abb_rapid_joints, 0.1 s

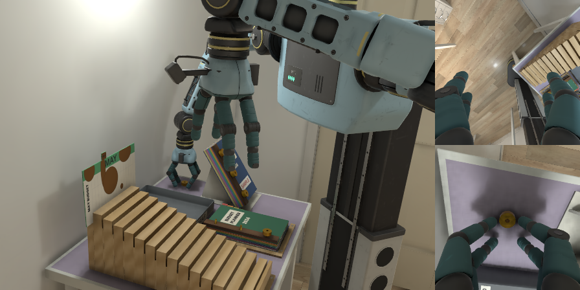R joints -2 88 -65 88 89 -23 -146, 201 -538 22, 0 0 -100, -83 56 0, 30, tips 18 -23 131, 19 23 131, -19 23 131, -19 -23 131. L joints 98 58 -80 115 -79 103 -31, 415 217 444, 0 0 -100, 0 -100 0, 112, tips 19 66 131, 19 -66 131, -19 -66 131, -19 66 131. Torso joints 852. Base. Camera 681 778 663, -39 -86 -33, -92 40 6
T_ROB_R: MoveAbsJ [-2.1,87.5,-65.0,87.7,89.3,-22.6,-146.2], vmax, fine, tool0;
T_ROB_R: g_MoveTo 30.2;
T_ROB_R: Set_thumb [18.1,-23.1,131.2];
T_ROB_R: Set_index [18.6,23.3,131.1];
T_ROB_R: Set_middle [-18.6,23.3,131.1];
T_ROB_R: Set_ring [-18.6,-23.3,131.1];
T_ROB_L: MoveAbsJ [98.0,58.2,-79.9,115.1,-78.8,103.4,-31.5], vmax, fine, tool0;
T_ROB_L: g_MoveTo 111.7;
T_ROB_L: Set_thumb [18.6,66.1,131.0];
T_ROB_L: Set_index [18.6,-66.1,131.0];
T_ROB_L: Set_middle [-18.6,-66.1,131.0];
T_ROB_L: Set_ring [-18.6,66.1,131.0];
Set_torso [852.5];
Set_base [0.0,0.0,0.0];

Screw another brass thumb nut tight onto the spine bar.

T_ROB_R: MoveAbsJ [-2.0,86.8,-64.9,86.9,88.9,-22.7,-146.2], vmax, fine, tool0;
T_ROB_R: g_MoveTo 30.4;
T_ROB_R: Set_thumb [18.1,-23.3,131.2];
T_ROB_R: Set_index [18.6,22.8,131.0];
T_ROB_R: Set_middle [-18.6,22.6,130.4];
T_ROB_R: Set_ring [-18.6,-22.6,130.4];
Set_base [0.2,-0.1,0.0];
